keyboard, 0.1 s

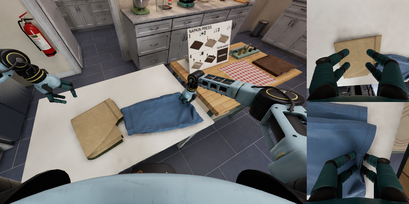R 228 592 425, 0 100 0, 91 0 42, 0, tips 19 -10 129, 19 6 128, -19 8 129, -19 -7 128. L -435 412 330, 15 98 10, 81 -18 57, 38, tips 19 27 131, 19 -27 131, -19 -27 131, -19 27 131. Base. Head 0 54. Camera 612, 0 81 58, 100 0 0

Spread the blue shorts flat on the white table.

R> d5 w2 x1 L> x1
